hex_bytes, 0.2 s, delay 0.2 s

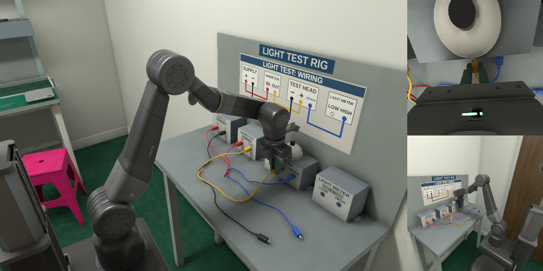R 236 618 833, 12 99 8, 54 0 -84, 14. Base. Camera 1537, -2 49 87, 100 4 0

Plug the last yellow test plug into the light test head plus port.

83C7FC8057FA816800FFF800800800
